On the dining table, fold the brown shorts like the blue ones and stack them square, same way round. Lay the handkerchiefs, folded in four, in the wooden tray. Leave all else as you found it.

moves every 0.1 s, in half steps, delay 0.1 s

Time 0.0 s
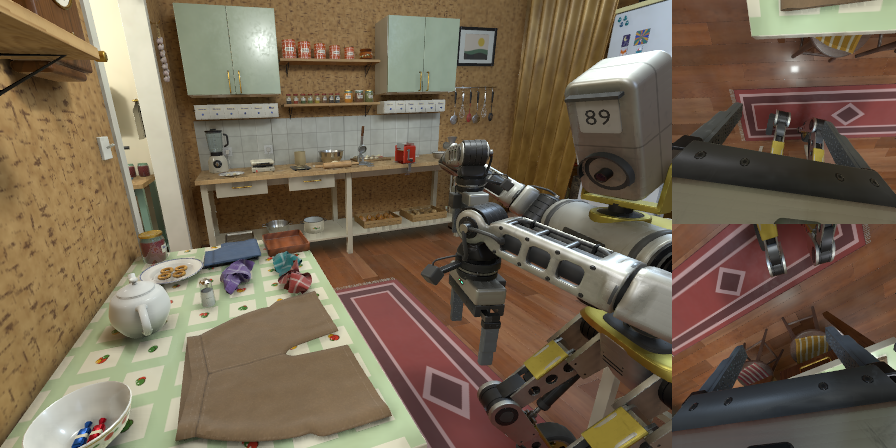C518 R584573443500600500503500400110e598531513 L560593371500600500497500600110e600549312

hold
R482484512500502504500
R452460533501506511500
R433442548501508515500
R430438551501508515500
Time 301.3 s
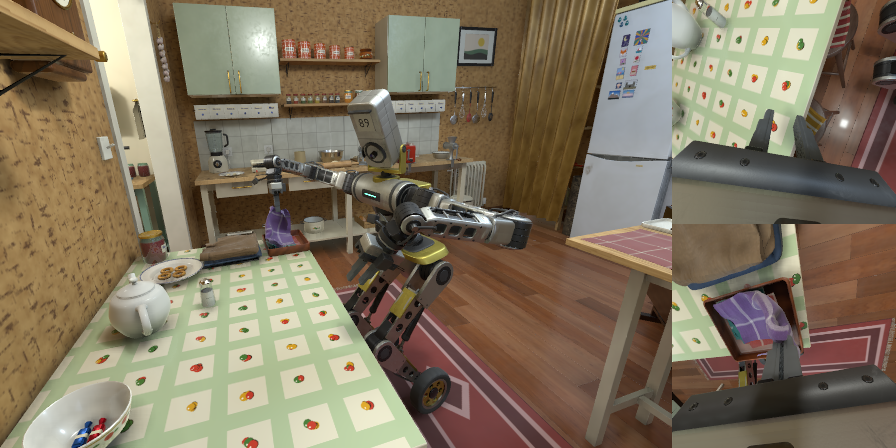C518 R434592594504599487469514594002e470559659 L511596435442580518580550534029e611568442

hold
R503502494511500503500
R509504486519500506500
R509504484523500508500
R508504485523500508500
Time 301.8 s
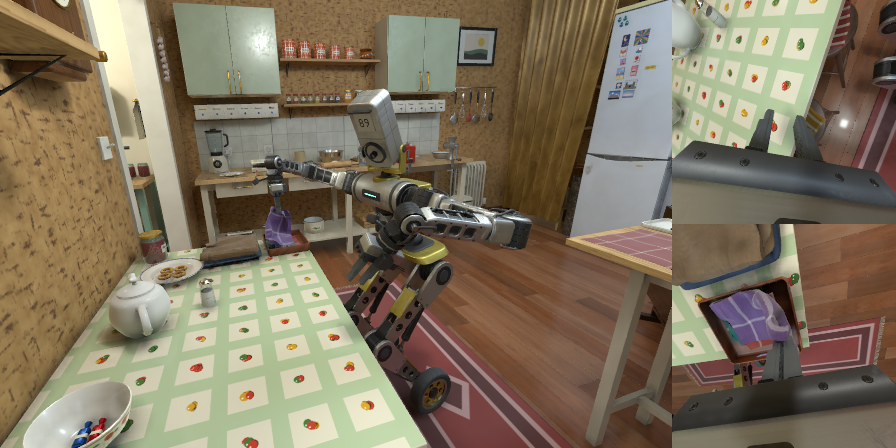C518 R435593593502600495469505595002e468558657 L511596435442580518580550534029e611568442

R509504484523500508500
R509504484522500506500
R509504484522500506500
R508506482522500506500
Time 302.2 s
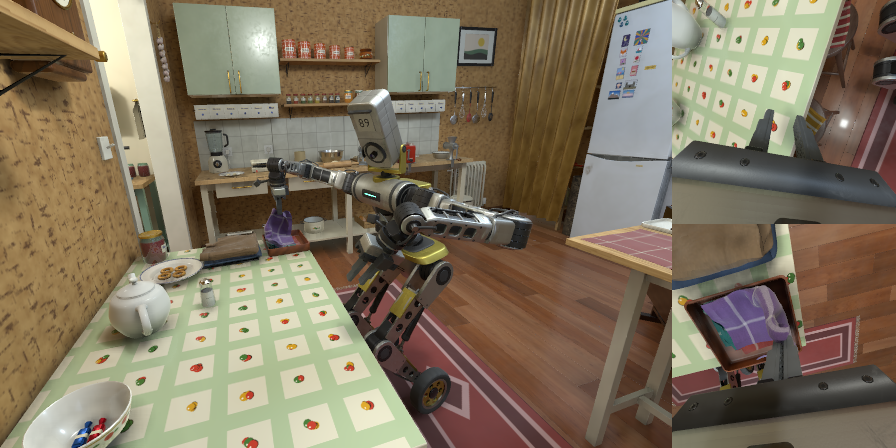C518 R437593589496599512469488594002e462555650 L511596435442580518580550534029e611568442

R511512478524500507500
R512516475524500507500e475472450
R513518473523500508500e478466446
R514518472523500508500e479466441
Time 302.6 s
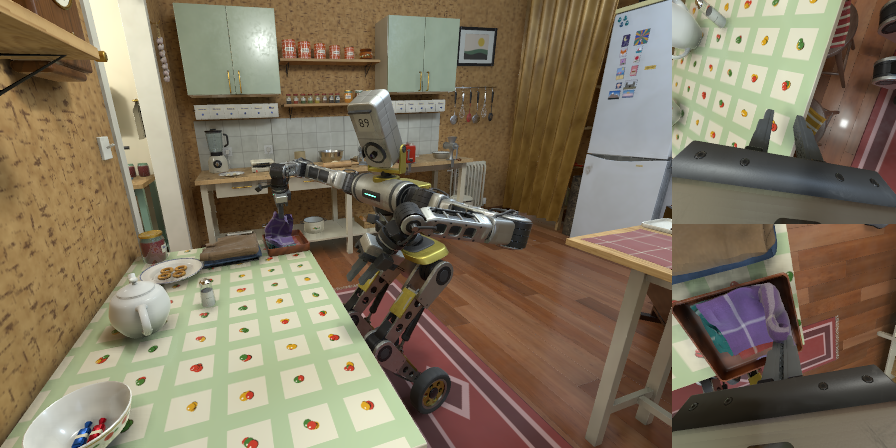C518 R439596584491595529470470590002e457551641 L511596435442580518580550534029e611568442

R515520474524500507500e481466435
R514520472523500508500e485466433
R509520475520500507500e489468433
R503522476517500507500e493472436
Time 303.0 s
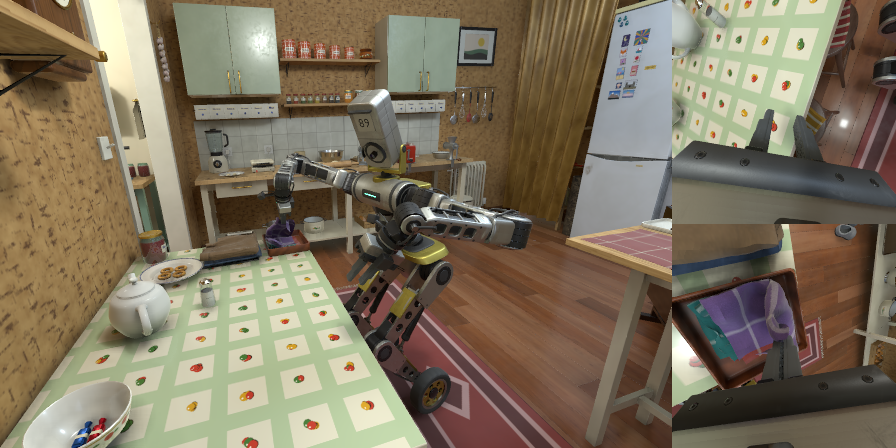C518 R442600578486588545472453584002e452544627 L511596435442580518580550534029e611568442

R501524477516500505500e494478435
R501522477516500505500e494488438
R501522477516500505500
R501524477516500505500
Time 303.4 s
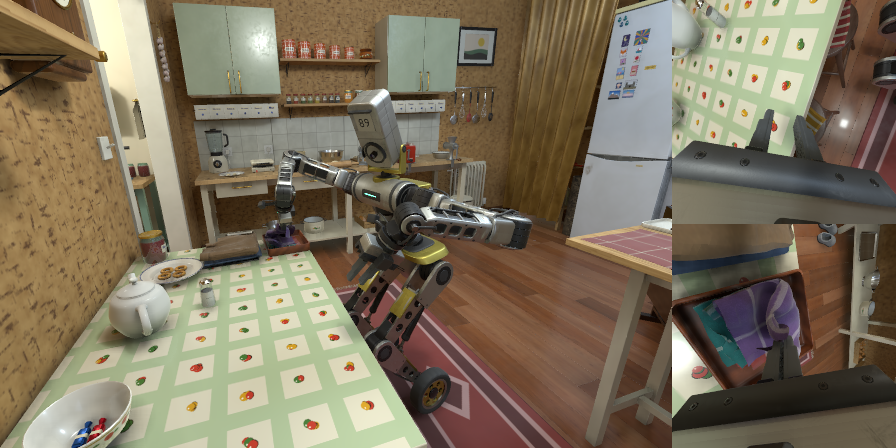C518 R442605573483581556474442577002e451539613 L511595435442580518580550534029e611568442

R499524478514500504500
R497524477509500504500
R496524480508500502500
R495524482508500502500
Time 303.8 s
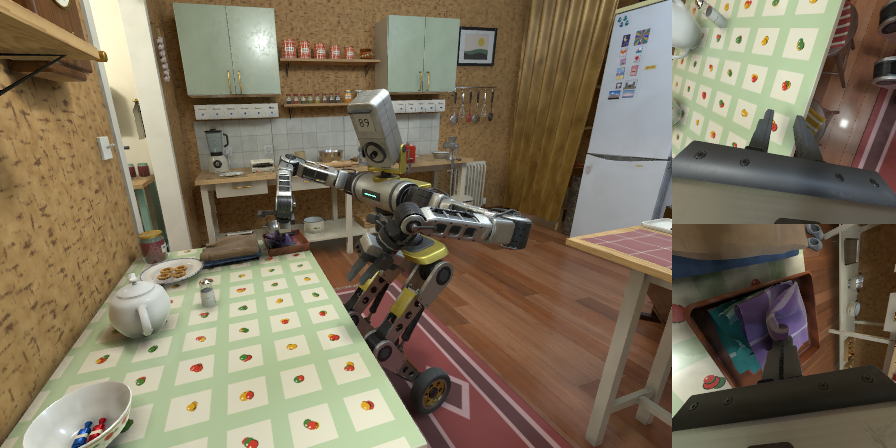C518 R442610569481575563476434571002e449542602 L511595435442580518580550534029e611568442

R496514488
hold
hold
R500500500
R500498500500500500510
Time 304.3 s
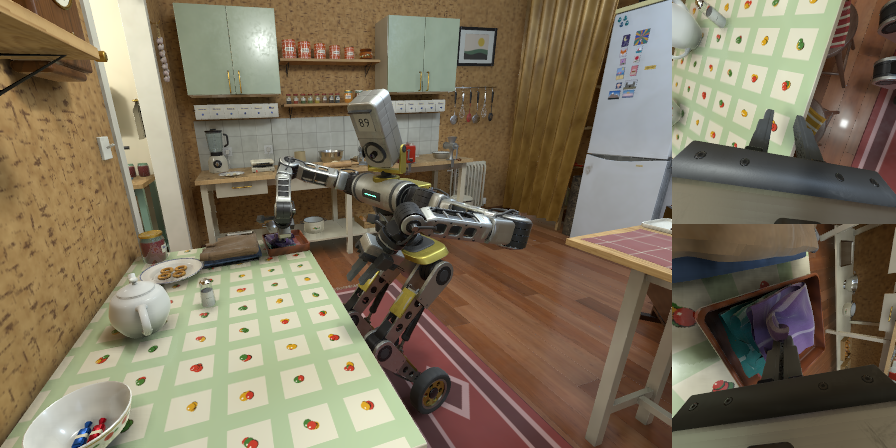C518 R441613567480573565477432570002e449544597 L511595435442580518580550534029e611568442

R499496503500500500509
R497494506500500500515
R498492508e505486504
R498494505e505482502
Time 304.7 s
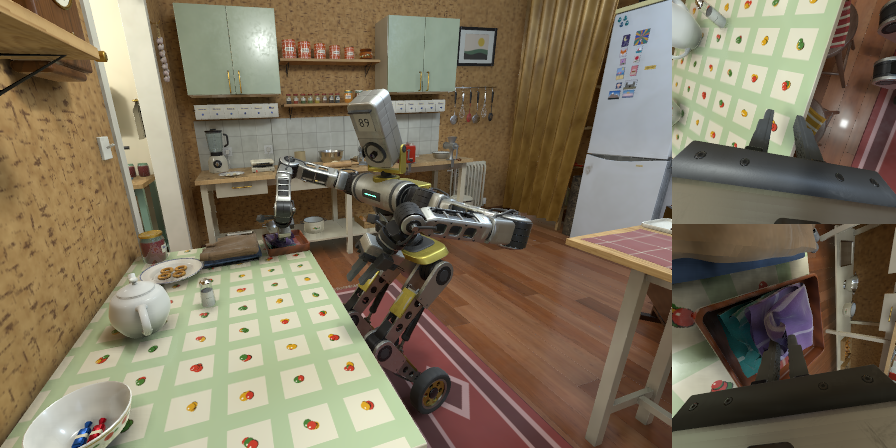C518 R441612567480573565477432570023e449543598 L511596435442580518580550534029e611568442

R499496503 L500500500
R501496497
R505486488e508484485
R506476478
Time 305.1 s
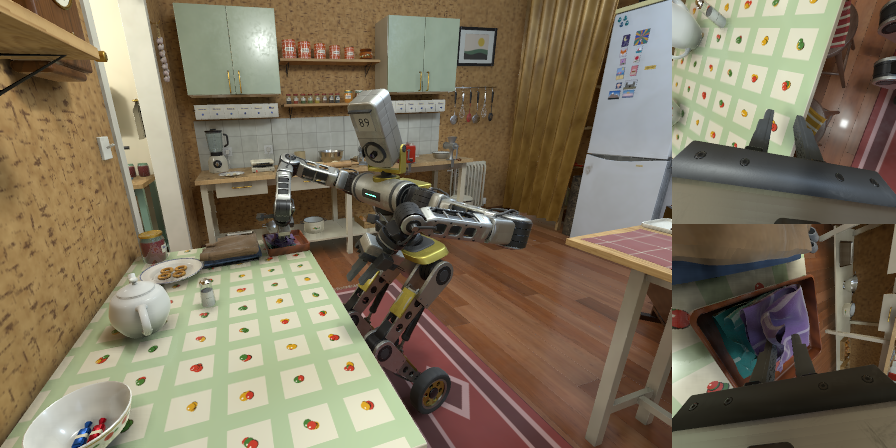C518 R440611568480573565477432570022e449541598 L511596435442580518580550534029e611567442

R507474476
R508476477
R508474477e512482480
R508474477496498500500e517472484
